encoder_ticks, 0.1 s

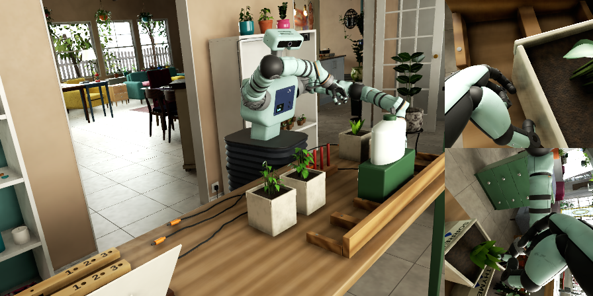R joints 122 65 -87 131 89 -57 38, 439 -34 250, 45 -11 -89, 27 96 2, 11, tips 15 23 90, 14 56 91, 6 37 62. L joints 86 30 -72 52 122 -70 75, 629 8 52, -45 -61 -66, -82 -2 58, 29, tips 13 -11 91, 13 -68 92, 6 -37 62. Torso joints 204. Base. Camera 1065 -1541 564, -65 71 -29, 75 65 -9
3434,2791,1059,3536,3066,1394,2481,11,15,23,90,14,56,91,6,37,62,3030,2392,1228,2636,3440,1255,2899,29,13,-11,91,13,-68,92,6,-37,62,204,0,0,2048

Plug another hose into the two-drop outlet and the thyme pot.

3434,2792,1059,3536,3066,1395,2480,11,15,23,90,14,56,91,6,37,63,3034,2382,1224,2632,3434,1260,2912,29,13,-10,90,12,-68,92,6,-37,62,204,0,0,2048
